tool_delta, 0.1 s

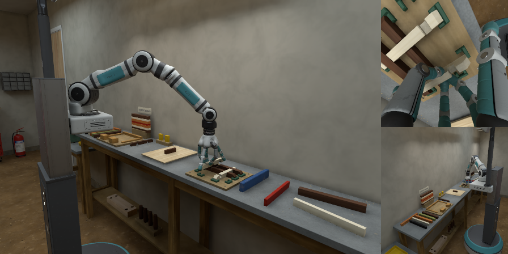R 97 414 1157, 0 100 0, -72 0 69, 11, tips 0 -14 145, 98 -32 141, 8 10 145, -8 11 145, -96 -31 142. Base. Camera 484, 0 19 98, 100 -1 0

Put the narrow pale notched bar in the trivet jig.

R500502500500500500497t500524482i502499499m500479489r498483492l500500500 B500500500
